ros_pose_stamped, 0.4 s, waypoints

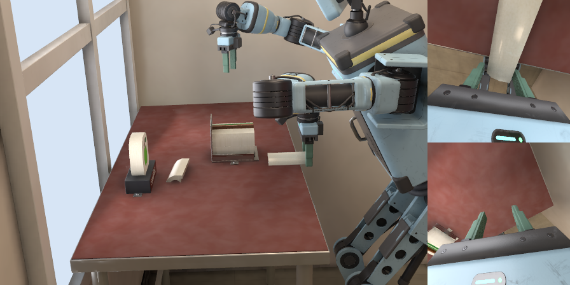R 478 -444 1066, 1 1 -100, -41 -91 -1, 56. L 259 61 890, 0 1 -100, -1 -100 -1, 61. Base. Camera 504 1706 1556, 2 -94 -34, -100 -1 -5
right_pose: {position: {x: 0.4782, y: -0.4439, z: 1.0656}, orientation: {x: -0.978, y: 0.208, z: -0.003, w: 0.006}}
right_gripper: {position: 0.0561}
left_pose: {position: {x: 0.2588, y: 0.0610, z: 0.8903}, orientation: {x: -1.000, y: 0.007, z: 0.002, w: 0.003}}
left_gripper: {position: 0.0609}
base: {forward: 0.0000, left: 0.0000, turn_left: 0.000}

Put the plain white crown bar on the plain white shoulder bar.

right_pose: {position: {x: 0.4782, y: -0.4438, z: 1.0656}, orientation: {x: -0.978, y: 0.208, z: -0.003, w: 0.006}}
left_pose: {position: {x: 0.2587, y: 0.0611, z: 0.8830}, orientation: {x: -1.000, y: 0.007, z: 0.001, w: 0.003}}
left_gripper: {position: 0.0388}
